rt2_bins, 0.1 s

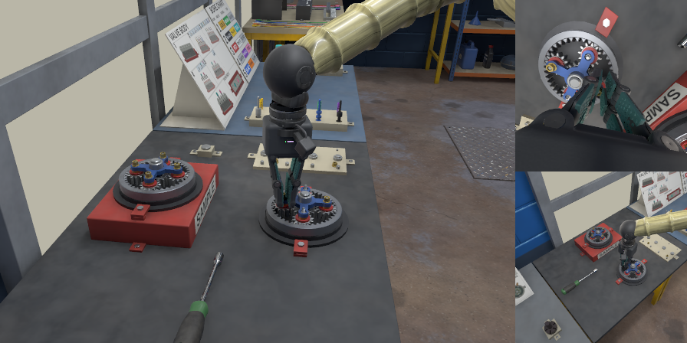R 675 -230 70, 1 0 -100, 89 45 1, 9. Base. Camera 456 475 509, 32 -82 -47, -93 -36 0

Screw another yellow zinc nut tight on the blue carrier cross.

0 130 129 128 128 128 87 255 128 128 128
